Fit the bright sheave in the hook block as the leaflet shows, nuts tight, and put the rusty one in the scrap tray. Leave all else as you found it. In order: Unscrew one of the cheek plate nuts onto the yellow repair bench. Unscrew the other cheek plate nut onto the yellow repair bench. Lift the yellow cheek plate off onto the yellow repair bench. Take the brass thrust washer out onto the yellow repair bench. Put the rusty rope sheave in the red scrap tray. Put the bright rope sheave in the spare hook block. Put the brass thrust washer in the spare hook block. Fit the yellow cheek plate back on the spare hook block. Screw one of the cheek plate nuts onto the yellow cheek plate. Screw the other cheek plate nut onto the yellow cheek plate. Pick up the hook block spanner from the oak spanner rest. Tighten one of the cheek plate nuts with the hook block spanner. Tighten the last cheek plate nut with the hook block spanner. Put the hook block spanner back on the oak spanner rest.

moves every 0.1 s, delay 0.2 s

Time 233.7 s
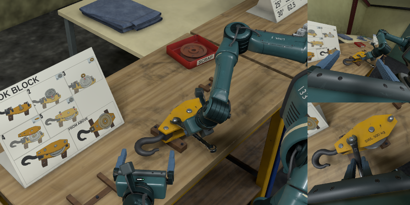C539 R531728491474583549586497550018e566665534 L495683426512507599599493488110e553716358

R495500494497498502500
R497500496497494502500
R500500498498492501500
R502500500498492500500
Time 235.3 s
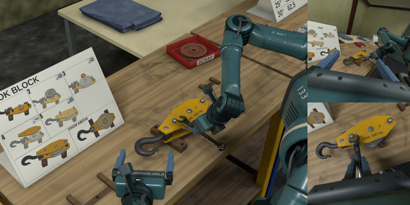C539 R537723491468584544581500558017e569657540 L495683426512507599599493488110e553716359

R513501554501520500500e519485528
R514501554502520501500e521492530
R514502553502520501500
R514502553502520500500
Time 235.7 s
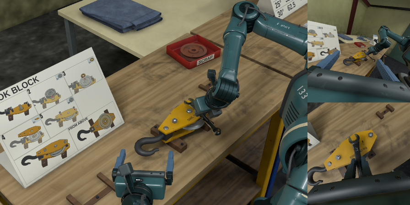C539 R542723513481583553594500533017e578653554 L495683426512507599599493488110e553715359

R514502552502520500500
R514501552502521500500
R514501552502521500500
R514502552502520500500
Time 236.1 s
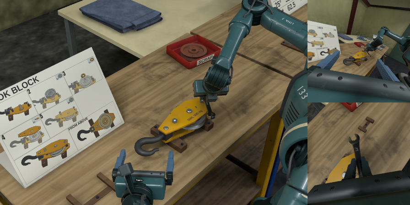C539 R548724537498581558600500502017e589654566 L495683426512507599599493488110e553715359

R514502552502519500500e525501518
R514502551502519500500e523500515
R514502550502520499500
R514506548502520499500
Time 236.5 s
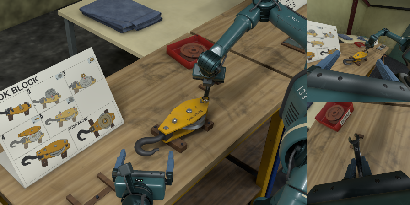C539 R554725563519579558595500468017e600655575 L495683426512507599599493488110e553715359

R512518541502520499500
R510528532502519500500
R507532523502516500500
R505532515501512500500
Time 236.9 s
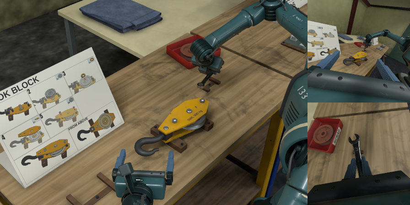C539 R559730579536578552582500443017e605660578 L495683426512507599599493488110e553715359

R502526508501507500500
R500518502
R500510500500500500500
R500505500
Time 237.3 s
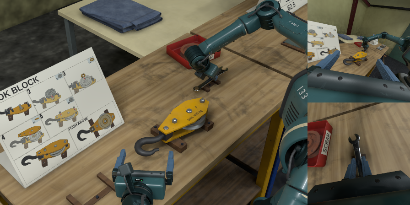C539 R561743585544577546572500431017e602667577 L495683426512507599599493488110e553715359

R500503500
hold
hold
hold
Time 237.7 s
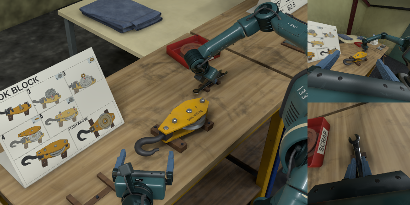C539 R561745585544577546572500431017e602668577 L495683426512507599599493488110e553715359

R500501500500500500519
hold
hold
hold
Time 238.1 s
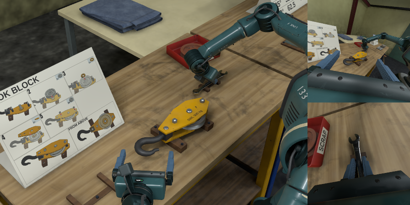C539 R561746585543577546572500431030e602668577 L495683426512507599599493488110e553715359

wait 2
R500497500
R500492499
R501485498
R504477497
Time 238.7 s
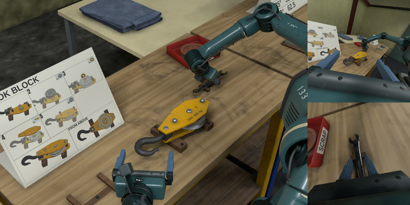C539 R561745585544577546572500431036e602667577 L495683426512507599599493488110e553715359

R509470492500500499540
R516466484500500499540
R521463479500501500540
R524461477499501500540e521477506
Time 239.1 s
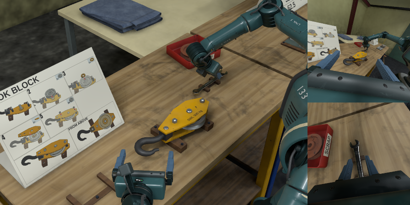C539 R564733582544577546573500431047e608661579 L495683426512507599599493488110e553715359

R524461477499501500540e518468502
R524463478500501499540e515467499
R520469481e511472497
R514479487e508480497
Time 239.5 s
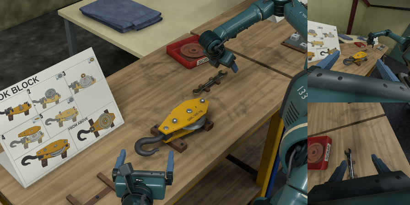C539 R574716573543577546573501431084e616649581 L495683426513507599599493488110e553715359

R507489493499500500500e506490499
R502496498
R501499500
hold
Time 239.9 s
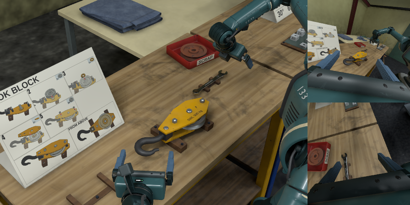C539 R580708568543577547573501431110e618644580 L495683426513507599599493488110e553715359

hold
hold
hold
hold
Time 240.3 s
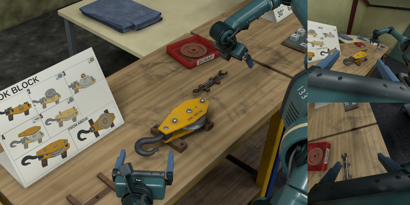C539 R580708568543577546573500431110e619644580 L495683426512507599599493488110e553715359

hold
hold
hold
hold
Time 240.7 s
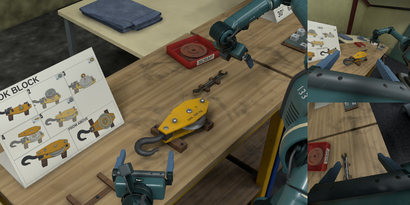C539 R580708568543577546573500431110e618644580 L495683426512507599599493488110e553715359

done
